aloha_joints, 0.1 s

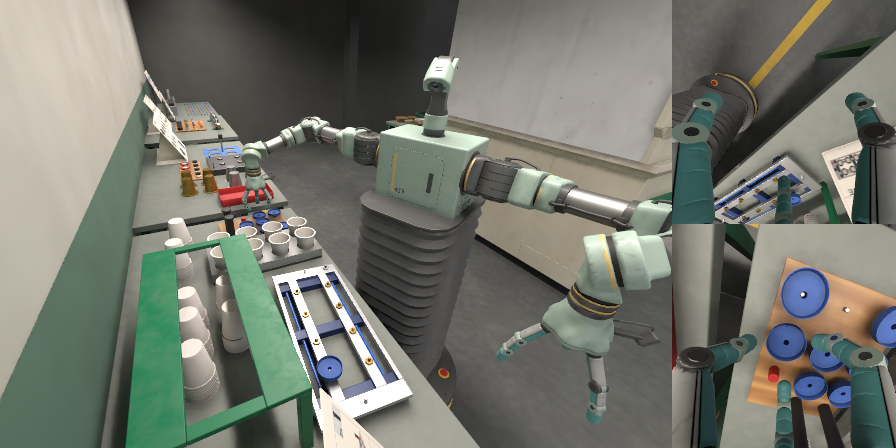R joints 90 108 -108 86 -113 85 78, 184 -702 79, 0 0 -100, 57 82 0, 70, tips 0 -43 146, 37 21 147, -37 22 147. L joints 104 80 -98 111 -124 116 43, 385 456 220, 0 0 -100, 62 78 0, 142, tips 0 82 147, 71 -41 147, -71 -41 147. Torso joints 389. Base. Camera 914 386 708, -66 -56 -49, -66 75 2
[1.822, 1.401, -1.713, 1.935, -2.171, 2.027, 0.755, 1.00, 0.000, 0.082, 0.147, 0.071, -0.041, 0.147, -0.071, -0.041, 0.147, 1.565, 1.893, -1.889, 1.501, -1.977, 1.483, 1.358, 0.50, 0.000, -0.043, 0.146, 0.037, 0.021, 0.147, -0.037, 0.022, 0.147, 0.389, 0.000, 0.000, 0.000]

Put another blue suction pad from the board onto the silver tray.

[1.822, 1.401, -1.713, 1.934, -2.171, 2.027, 0.755, 1.00, 0.000, 0.082, 0.147, 0.071, -0.041, 0.147, -0.071, -0.041, 0.147, 1.566, 1.889, -1.895, 1.504, -1.976, 1.478, 1.367, 0.50, 0.000, -0.043, 0.146, 0.037, 0.021, 0.147, -0.038, 0.022, 0.147, 0.389, 0.000, 0.000, 0.000]
